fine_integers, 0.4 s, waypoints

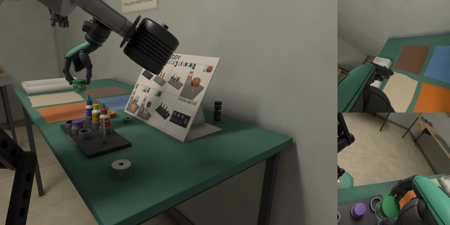R 338 -181 187, -2 0 -100, 11 99 -1, 38, tips 15 19 124, 24 73 125, 6 72 125, -10 43 56, -22 42 51. L 596 -20 379, 1 0 -100, -100 0 -1, 96, tips 15 12 123, 21 -106 124, 4 -106 125, -13 -107 122, -28 -104 102. Base. Camera -471 -507 334, 95 2 -30, 3 -100 0
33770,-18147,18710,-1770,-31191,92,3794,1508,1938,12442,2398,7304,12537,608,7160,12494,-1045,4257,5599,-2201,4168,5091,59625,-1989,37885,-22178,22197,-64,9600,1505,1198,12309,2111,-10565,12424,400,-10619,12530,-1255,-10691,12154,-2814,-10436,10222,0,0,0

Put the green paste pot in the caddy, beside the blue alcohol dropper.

35264,-13361,13806,-1723,-31292,-41,2341,1605,3255,12219,2310,6598,12422,601,6632,12313,-1019,4225,5601,-2151,4139,5110,59599,-1988,37896,-22175,22189,-69,9600,1505,1198,12309,2111,-10565,12424,400,-10619,12530,-1255,-10691,12154,-2814,-10436,10223,-8,-11,3
